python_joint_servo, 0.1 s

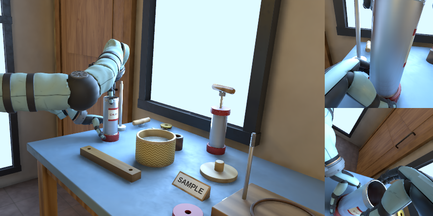R joints 90 52 -52 78 118 -84 11, 627 -118 160, 0 0 -100, 54 84 0, 67, tips 12 -1 105, 18 79 105, 3 79 105. L joints 81 24 -71 83 35 -62 150, 626 -115 19, 26 -72 -64, -94 -34 0, 61, tips 13 -3 105, 17 -77 105, 3 -78 105. Torso joints 181. Base. Camera 58 -967 387, 68 69 -24, 72 -69 7
right.servo_j([1.564, 0.902, -0.906, 1.357, 2.052, -1.459, 0.191])
right.gripper.move(0.067)
right.move_thumb(0.012, -0.001, 0.105)
right.move_index(0.018, 0.079, 0.105)
right.move_middle(0.003, 0.079, 0.105)
left.servo_j([1.406, 0.413, -1.246, 1.449, 0.606, -1.089, 2.612])
left.gripper.move(0.061)
left.move_thumb(0.013, -0.003, 0.105)
left.move_index(0.017, -0.077, 0.105)
left.move_middle(0.003, -0.078, 0.105)
torso.move(0.181)
base.move(0.000, 0.000, 0.000)

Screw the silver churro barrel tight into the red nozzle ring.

right.servo_j([1.585, 0.782, -0.836, 1.086, 2.342, -1.724, -0.263])
right.move_thumb(0.012, 0.000, 0.105)
left.servo_j([1.405, 0.413, -1.246, 1.450, 0.604, -1.089, 2.613])
left.gripper.move(0.046)
left.move_thumb(0.014, -0.030, 0.101)
left.move_index(0.017, -0.060, 0.105)
left.move_middle(0.004, -0.069, 0.104)
